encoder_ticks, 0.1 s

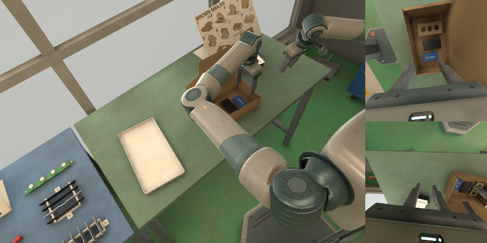R joints 63 54 -59 123 68 -99 60, 568 -293 1031, 26 0 -97, -1 100 0, 40. L joints 77 3 -80 81 75 -97 -14, 610 -90 990, 1 -1 -100, 100 0 1, 84. Torso joints 791. Base. Camera 21 477 1869, 55 -21 -81, -51 -85 -13
2766,2661,1380,3447,2819,927,2733,40,2925,2082,1143,2967,2903,947,1884,84,791,0,0,2048

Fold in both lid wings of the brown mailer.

2809,2631,1374,3430,2871,903,2610,40,2921,2179,1191,3061,2936,960,1875,77,791,0,0,2048
